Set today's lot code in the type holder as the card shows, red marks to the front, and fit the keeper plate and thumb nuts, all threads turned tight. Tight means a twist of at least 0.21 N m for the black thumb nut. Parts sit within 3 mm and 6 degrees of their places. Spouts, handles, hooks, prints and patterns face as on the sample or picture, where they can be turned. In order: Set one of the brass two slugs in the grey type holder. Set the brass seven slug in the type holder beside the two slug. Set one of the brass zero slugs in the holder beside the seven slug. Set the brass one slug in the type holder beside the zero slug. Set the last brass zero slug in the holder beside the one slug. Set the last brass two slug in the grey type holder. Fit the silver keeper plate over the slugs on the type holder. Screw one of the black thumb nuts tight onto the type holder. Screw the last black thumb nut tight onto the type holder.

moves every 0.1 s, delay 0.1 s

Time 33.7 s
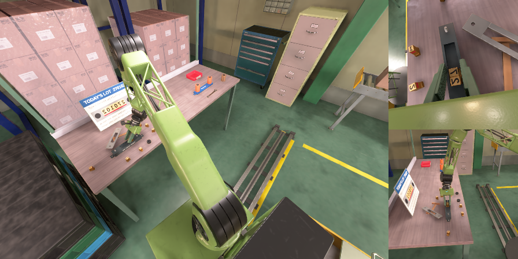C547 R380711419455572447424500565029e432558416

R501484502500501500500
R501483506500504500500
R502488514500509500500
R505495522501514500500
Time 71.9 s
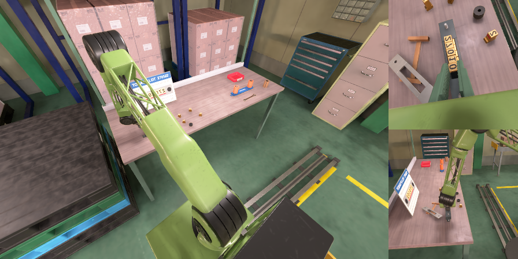C547 R427709455555576534553500415018e419553403

R500505500
R501504501
R501503501
R501502501
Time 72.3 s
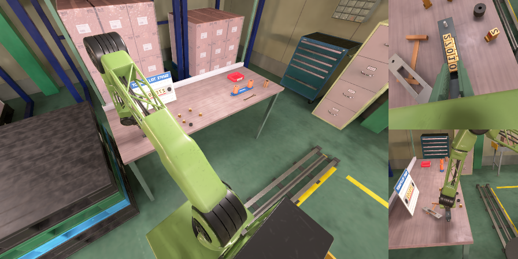C547 R427711455555576534553499415018e418554403

R501502500
hold
R500500500
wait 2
R500500500500500501511
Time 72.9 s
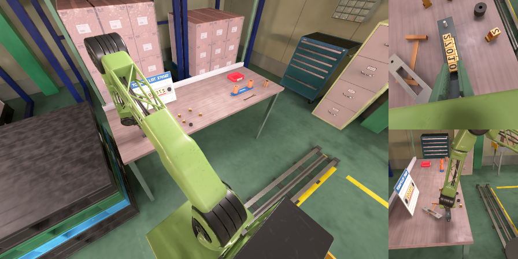C547 R427712455555576534553500415018e418555404

hold
hold
hold
hold
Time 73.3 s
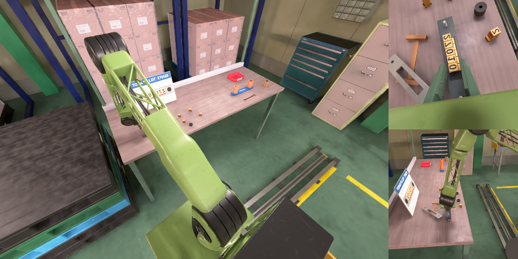C547 R427712455554577534553500415029e419555404

hold
R500495500
R501489500500500500509
R504484498500499500500
R508484496500498499500
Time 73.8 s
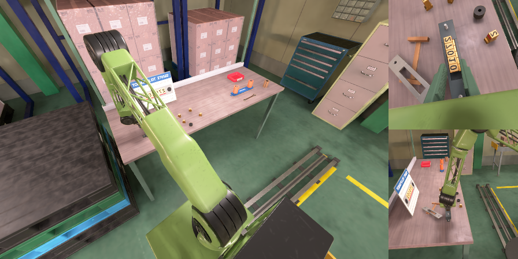C547 R428709455554577534554500416031e419553403

R519490490501494499500
R531497484500491500500
R538501480499490501500
R539503480498490502500
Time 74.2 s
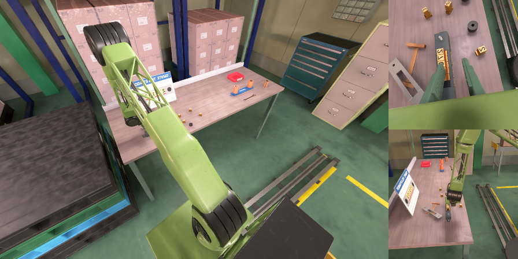C547 R437706450551577540562500421038e423546402

R537504480497492503500
R532504483497494503500
R522502489497496502500
R512501493498498501500
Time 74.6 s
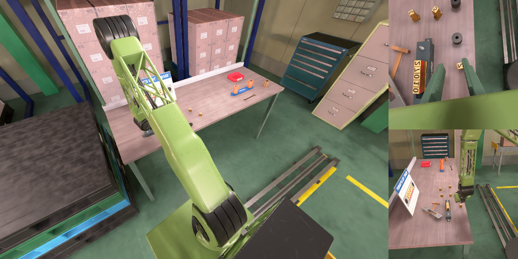C547 R453707442542580542571500429038e433541406

R505500497
hold
hold
hold
hold
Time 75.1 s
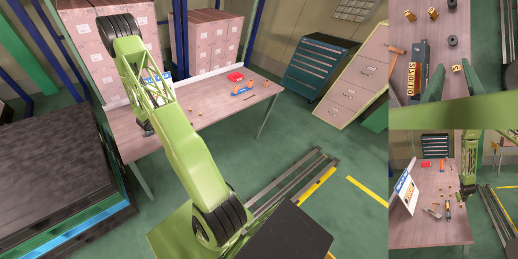C547 R454707441542581542571500429038e434541406

hold
hold
R501500501
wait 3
R501507501
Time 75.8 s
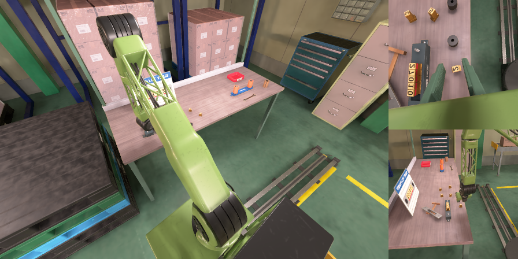C547 R454707442542581542571500429038e434541406

R502515502500499501500
R503522503
R504523503
R502518503
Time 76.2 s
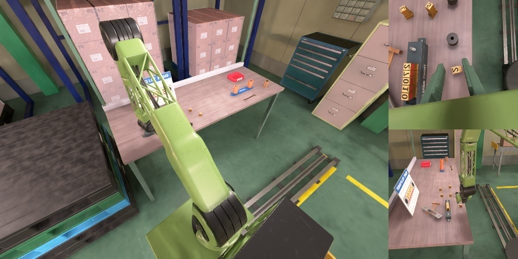C547 R455712442541581542571500430038e434546409

R501510502
R500504500
R500501500
hold
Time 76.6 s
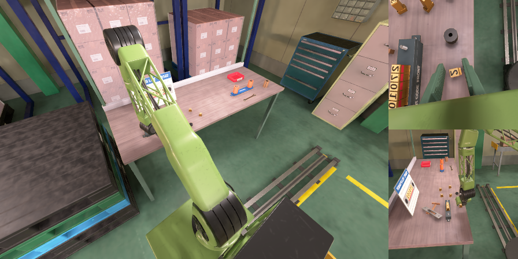C547 R456718443541581542571500430038e433551412

R500499500500499500472
R500500500
hold
hold
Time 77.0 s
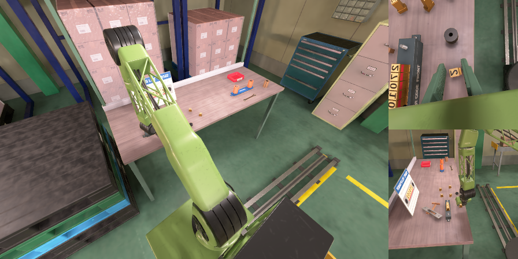C547 R456718443540581542572500431022e433551412

hold
hold
hold
hold
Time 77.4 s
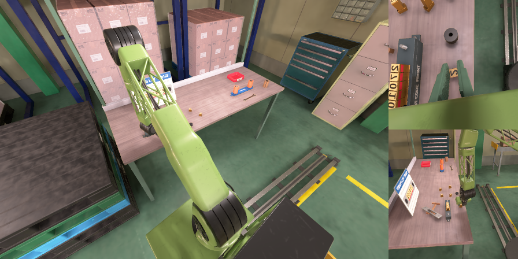C547 R456718443540581542572500431018e433551412

R500495500
R500489500
R499483500499499500500
R498482500498497500500
R495487501495493500500
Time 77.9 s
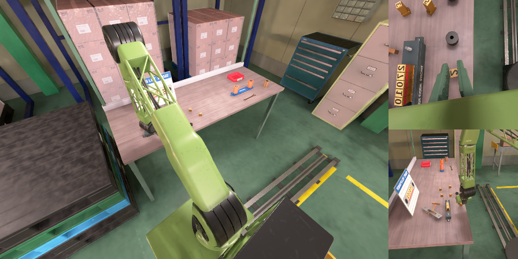C547 R456713443540582542573499432018e435545410

R493492501491489500500
R492497501489486500500
R491498501490484501500
R490498502490483502500
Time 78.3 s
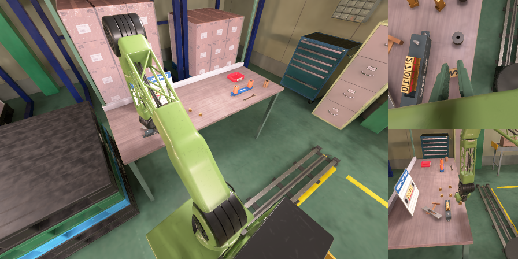C547 R453710444533587538584492446018e439540409

R491498502490484502500
R491498501491484501500
R491498501492483501500
R491498501492483502500
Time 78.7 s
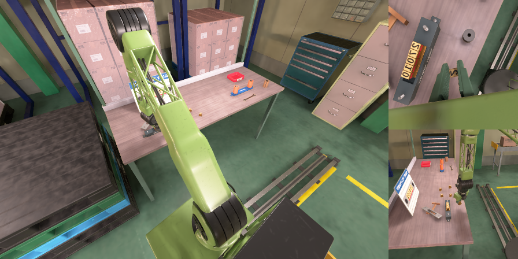C547 R449709444524591533593488466018e443537409

R491498502492483503500
R491498502492482503500
R491498501493482502500
R491498501494483502500
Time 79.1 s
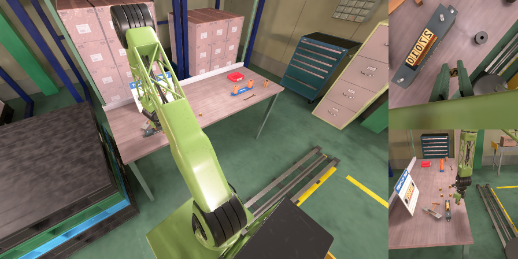C547 R445708445512596526599489497018e448534410

R491498501494483503500
R491498502494482503500
R491497501495482504500
R491497501496482504500
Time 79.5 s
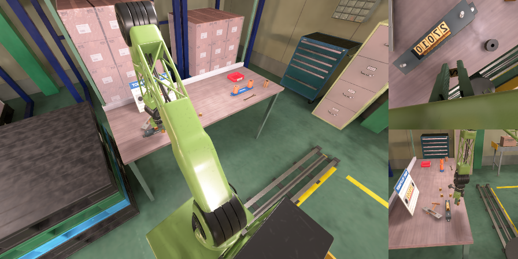C547 R441708445504598520598492520018e451533410

R492497501496482504500
R491498502496482504500
R490498502496482504500
R491498501497481504500
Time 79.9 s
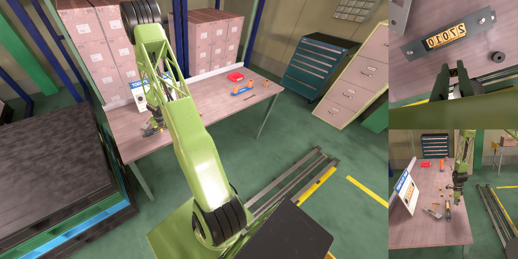C547 R437707446492599513587500549018e455532412

R492497501498481505500
R492497502498482505500
R491497502498482505500
R491498501498482506500
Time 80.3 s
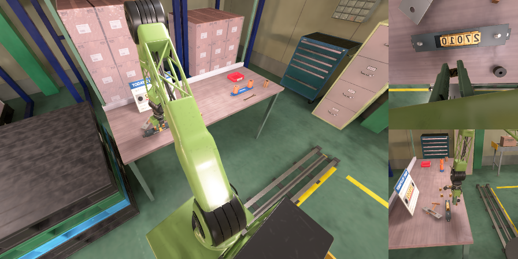C547 R433706446483598506570508571018e458533414

R491498501499482506500
R492498501499482506500
R492498501499482506500
R492498501500482506500
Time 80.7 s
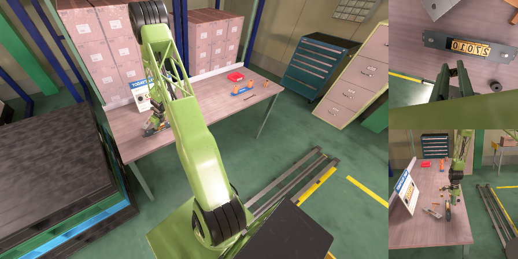C547 R430705447475597498548514587018e461534416

R492497501500482506500
R491497501500482507500
R492498501501483507500
R492498501501483507500
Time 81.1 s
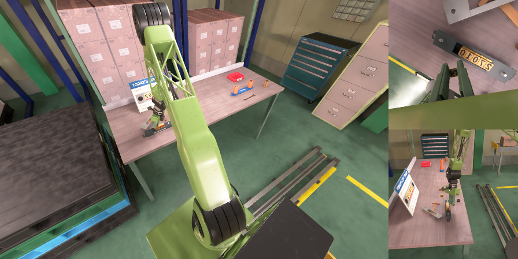C547 R426704447467594491521517596018e462536418

R491497501501483507500
R492498501501483508500
R492498501502483508500
R492497502502483508500
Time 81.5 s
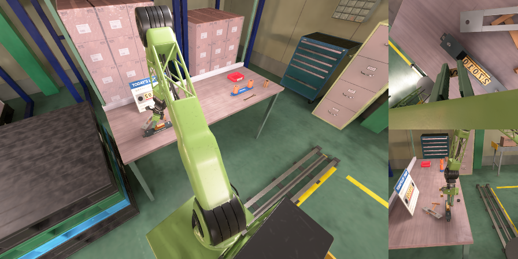C547 R423703447461591484498516599018e463538420

R492497501502483508500
R492498501502483509500
R492498500503483509500
R493498500503484509500
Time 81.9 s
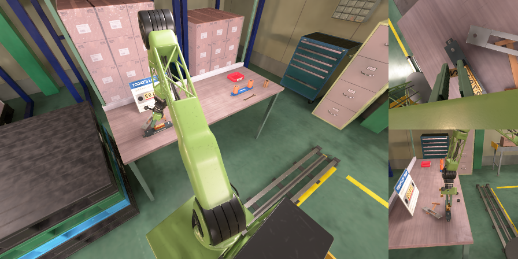C547 R419702448455586476468510594018e464541423

R493499501503485508500
R495506501502488507500
R496513501501492505500
R498515501501496503500
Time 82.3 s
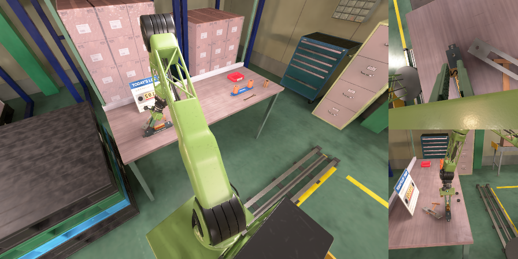C547 R417703448451582470450502587018e464545425

R499514500
R500510499
R500507500500500500500
hold
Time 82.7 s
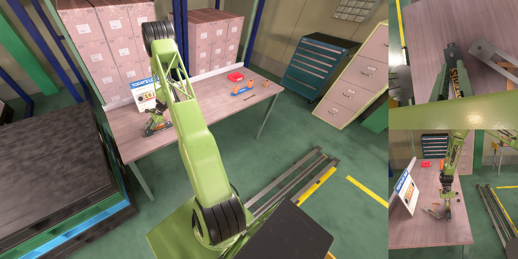C547 R416709448450581469447500585018e463550428

hold
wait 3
R501500500
R501500501
R501501501
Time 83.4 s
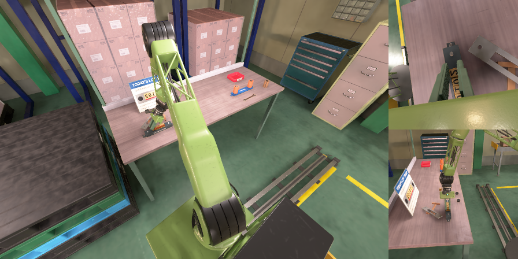C547 R416709448450581469447500585018e463551428

R501502501
R501502500
R501503500
R500504500
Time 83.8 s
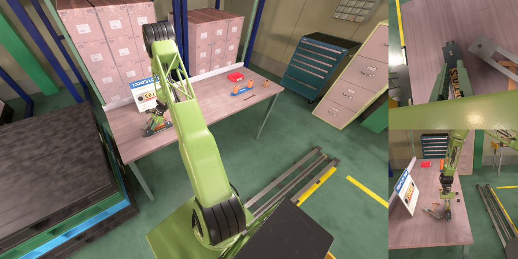C547 R417710449450581469447500585018e464551429

R500505500
R500504500
R500503500
R500503500
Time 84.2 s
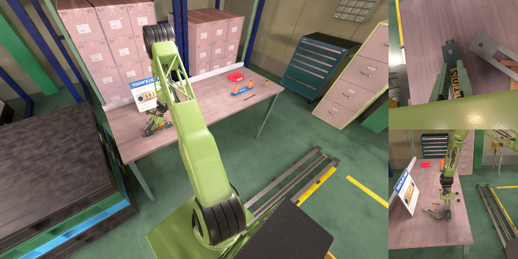C547 R417712449450581469447500585018e463553429

hold
hold
hold
R500500500500500500511
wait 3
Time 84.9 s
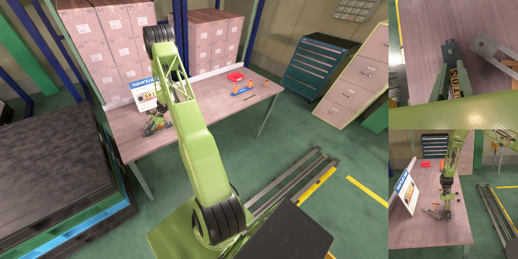C547 R417713449450581469447500585018e463554430

hold
hold
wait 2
R500495500
R500489501500500500525
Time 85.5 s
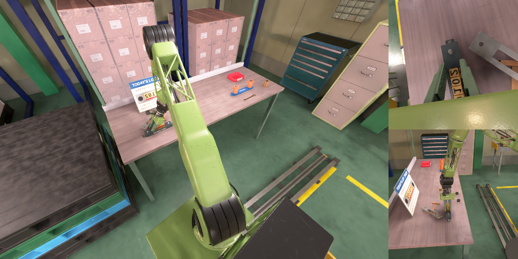C547 R417712449450581469447500585029e463553429

R500484501500501499500
R500483502500503498500
R499488504499508495500
R498494506499512493500
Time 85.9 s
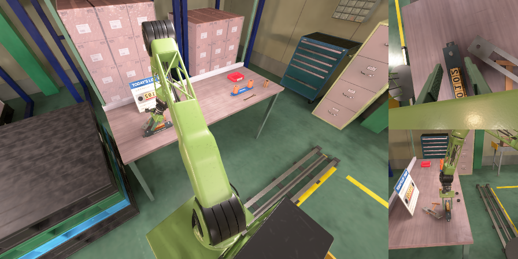C547 R417707449451582470449501586054e464548427

R497499508499515492500
R497500509499517491500
R498500509500517491500
R497500509500517492500
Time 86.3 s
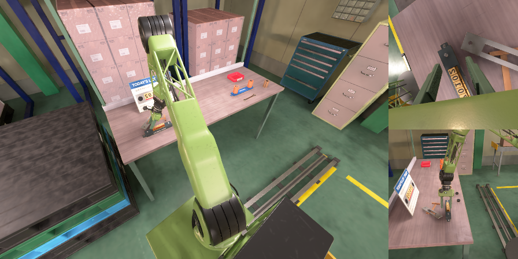C547 R416705452455587478468507595054e462544424

R498500509500517493500
R498501509500518493500
R497501508501518494500
R497500508501518494500
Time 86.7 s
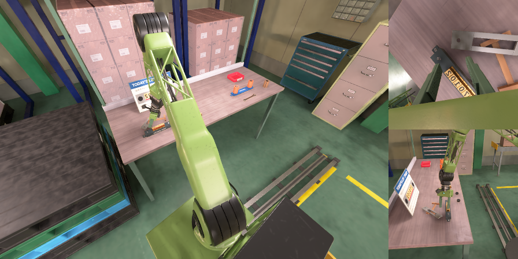C547 R415706456461591489495510599054e459542421

R498500509501518494500
R498500510501518495500
R497500509502518496500
R497500508502518496500
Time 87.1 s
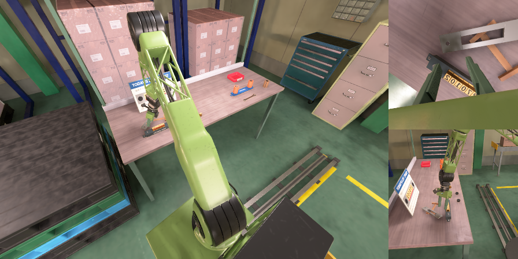C547 R414706460467594500522508597054e455540418

R498500508502518496500
R498500509502518497500
R498500509502519497500
R497500509503519498500
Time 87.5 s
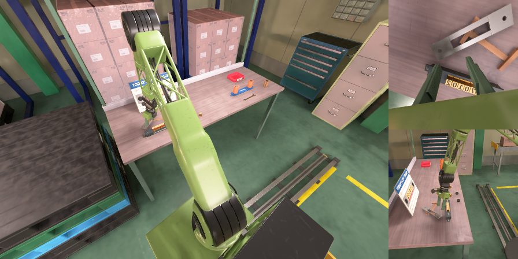C547 R413706464473596511548504588054e451539415

R497500509503518498500
R498500509503518498500
R498500509504518499500
R498500508504519500500
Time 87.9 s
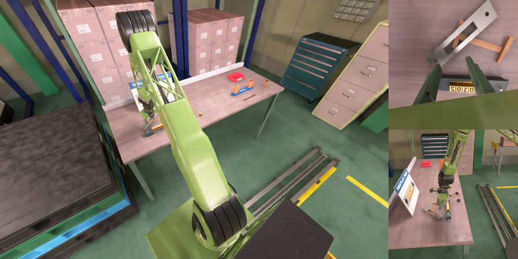C547 R412706468480596521570499571054e447539413

R498500509504519500500
R497500510505518500500
R497499509505518501500
R497499508505518502500
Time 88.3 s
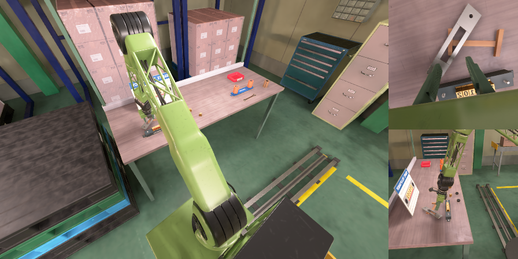C547 R411706472488594531587495549054e443541411

R498499509506518502500
R498500510506518502500
R497500509506517503500
R497499509507517503500
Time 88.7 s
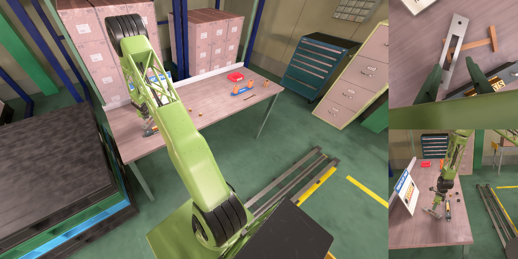C547 R410705475495591541597495523054e439542410

R498499509507517503500
R498500509507517504500
R498500508507517504500
R497500508508516504500
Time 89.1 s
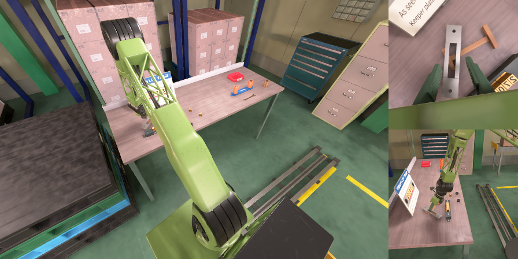C547 R409705479501586550600500497054e434545409

R497499507508515505500
R499499507506513504500
R499500505504508503500
R499501502503504502500
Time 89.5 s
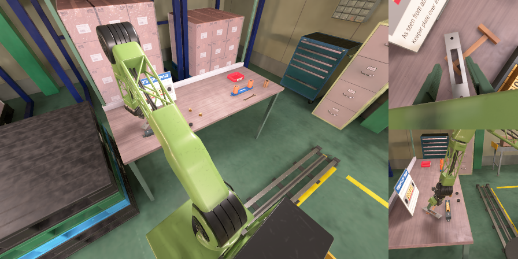C547 R408705483509581558596508474054e430548408

hold
R500499500
hold
hold
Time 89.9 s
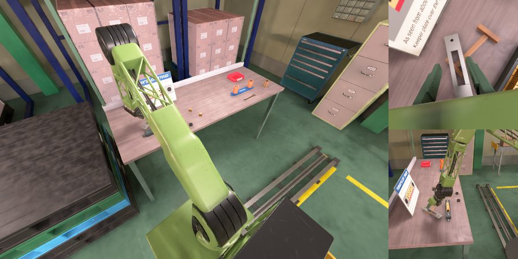C547 R408705483509580560596510472054e429549408

hold
R500505501
R500509501499500500500
R500514502498500499500
R500515502498499499500
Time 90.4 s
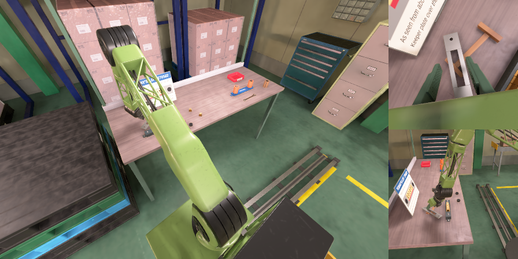C547 R408708483509580559596510472054e429550409

R500516501
R501514501
R501512501
R500510501
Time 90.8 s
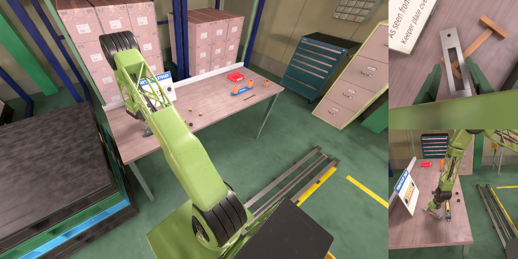C547 R408714484509581558596508473054e428555412

R500508500
R500507500
R500505500
R500503500
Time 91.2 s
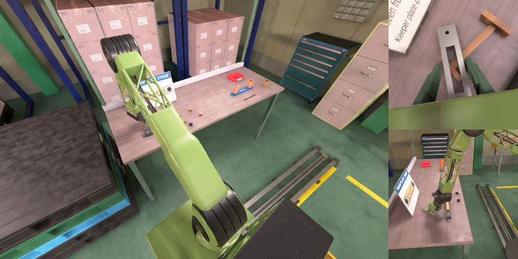C547 R408717484509581558596508473054e427558413

hold
hold
R500500500499500500480
hold
R500500500500500500500
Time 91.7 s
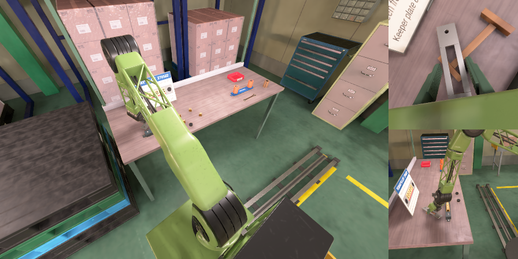C547 R408718484509581558596508473050e427559413

hold
hold
hold
hold
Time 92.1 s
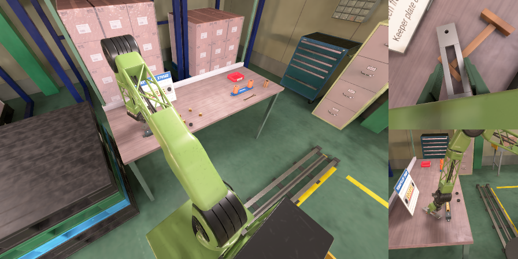C547 R408718484509581557596508473045e427559413

hold
R500495500
R500489500
R502483498500501500500
R504481495500504499500
R510483490501509498500
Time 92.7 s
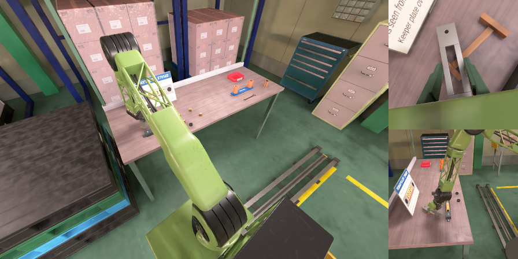C547 R408713483510581557596508472045e428554411

R516488484501513497500
R520493480501515497500
R521494479501517497500
R521494479500518496500
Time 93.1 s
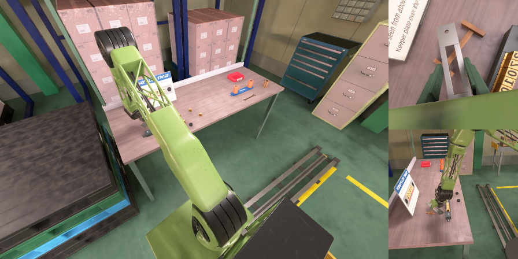C547 R415709477524580555589505454045e426550407

R521494479500517496500
R520495479499517496500
R520494479499518496500
R519495480499517495500
